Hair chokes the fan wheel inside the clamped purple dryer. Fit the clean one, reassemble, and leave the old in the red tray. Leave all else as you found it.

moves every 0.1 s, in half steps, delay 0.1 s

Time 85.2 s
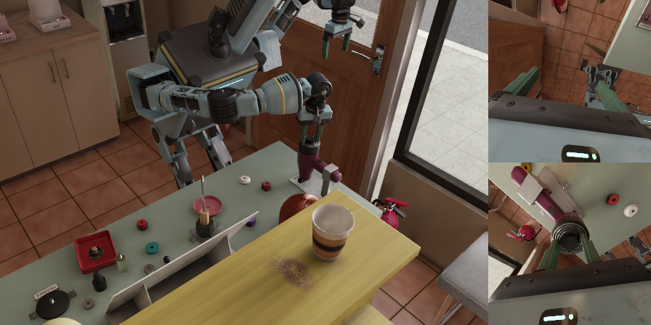C540 R559734557500600500403500474041e484689542 L590693650500600500423500436110e560654719

R500500500500388500500e500504500
R500500500500388500500
R500500500501388498500
R500502500501396498500e502502499
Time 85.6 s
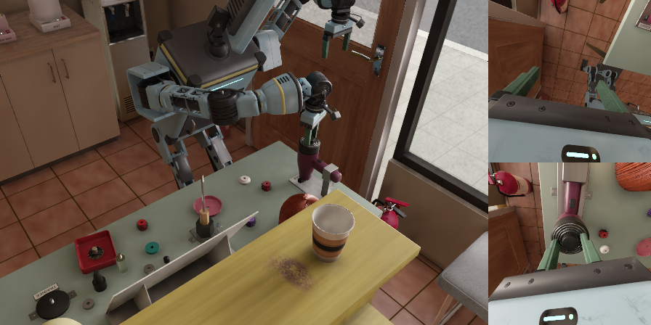C540 R559734557500600500454500411041e484690542 L590693650500600500423500436110e560654719

R500500500500412500500
R500498500500440500500
R500500500500472500500
R500500500500492500500
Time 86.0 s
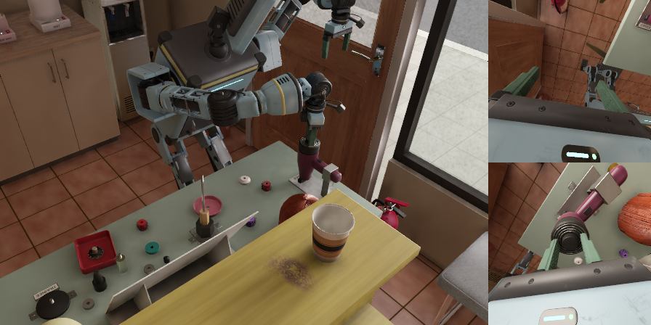C540 R559733557500600500508500400041e484691542 L590693650500600500423500436110e560654719

hold
R500500500500500500460
hold
hold
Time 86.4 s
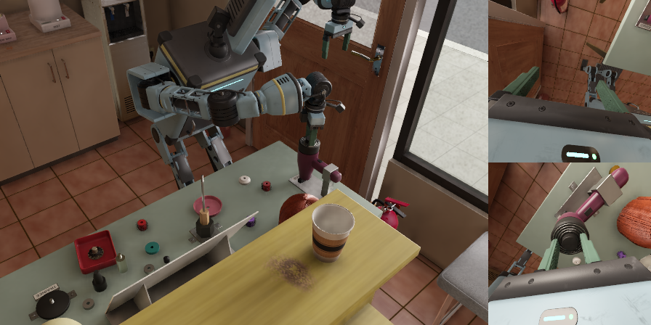C540 R559734557500600500510500400032e485691542 L590693650500600500423500436110e560654719

hold
hold
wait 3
R500500500500530500504
R500500500500564500500
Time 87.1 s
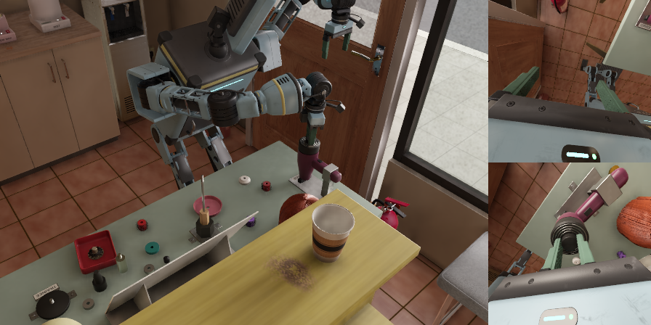C540 R559734557500600500507500400028e485691542 L590693650500600500423500436110e560654719

R500502500500590500500e500494500
R499502502500604500500
R499502502500610500500
R501502502499612502500e499492504
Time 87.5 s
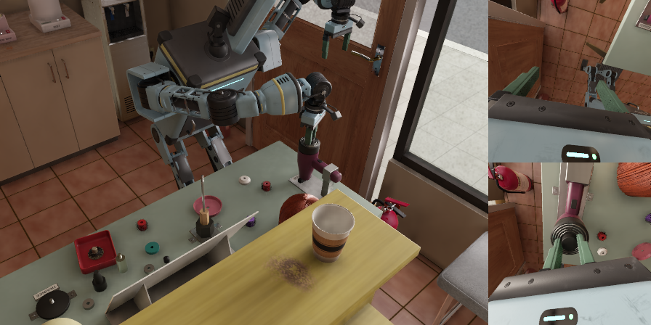C540 R559734557500600500442500419028e484690542 L590693650500600500423500436110e560654719

R501502502499612502500
R501502502499612502500
R501502502499612502500
R501502502499612502500e501492504
